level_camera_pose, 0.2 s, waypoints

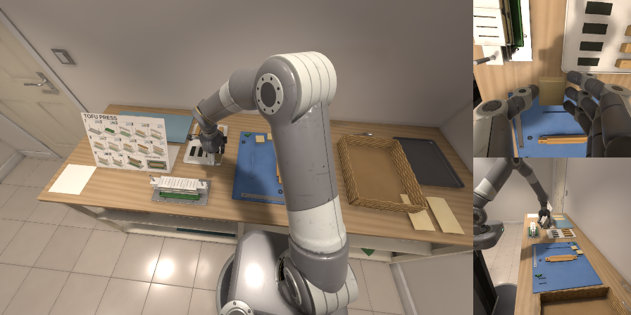R -103 711 509, 1 100 7, 11 -7 99, 45, tips 0 -35 176, 30 32 177, 0 33 178, -30 33 178. Base. Head 10 55. Camera 873, 0 82 57, 100 0 0
R474678377501600507511493599045t500500500i500500500m500500500r500500500 B500500500 E500500

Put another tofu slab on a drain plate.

R463676371500600507511493599042t500501500i500501501m500498499r500499499
